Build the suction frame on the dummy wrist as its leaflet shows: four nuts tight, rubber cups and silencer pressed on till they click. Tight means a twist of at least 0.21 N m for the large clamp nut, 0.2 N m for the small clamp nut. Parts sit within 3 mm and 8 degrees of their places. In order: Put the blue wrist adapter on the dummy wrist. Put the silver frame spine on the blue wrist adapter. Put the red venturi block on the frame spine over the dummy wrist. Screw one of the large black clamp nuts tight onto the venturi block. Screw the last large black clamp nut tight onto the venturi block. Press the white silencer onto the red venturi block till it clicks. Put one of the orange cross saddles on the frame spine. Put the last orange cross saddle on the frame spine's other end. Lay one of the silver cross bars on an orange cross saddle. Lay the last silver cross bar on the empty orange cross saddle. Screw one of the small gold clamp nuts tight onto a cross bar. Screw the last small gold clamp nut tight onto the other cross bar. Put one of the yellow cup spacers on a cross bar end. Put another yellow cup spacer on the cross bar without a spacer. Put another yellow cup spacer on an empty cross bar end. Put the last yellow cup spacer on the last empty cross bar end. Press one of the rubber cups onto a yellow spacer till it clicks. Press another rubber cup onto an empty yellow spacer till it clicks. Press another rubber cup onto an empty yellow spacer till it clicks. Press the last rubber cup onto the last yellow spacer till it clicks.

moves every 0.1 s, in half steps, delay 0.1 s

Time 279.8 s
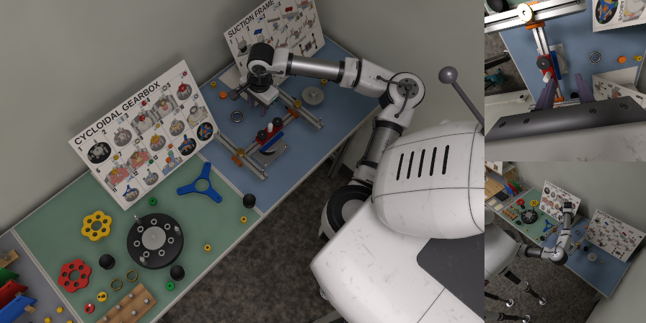C563 R514758427500600501424500564037e600703404

R458500457500462500500
R464500454498460500500
R474500449498460500500
R479500444500462500500e487514510
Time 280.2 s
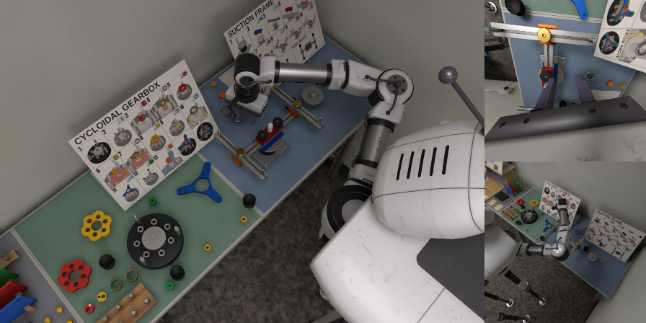C563 R506758416500600500407500537037e595703407

R487502439500462500500e491512507
R490506437500462500500
R493514442500466500500
R494524450498472500500
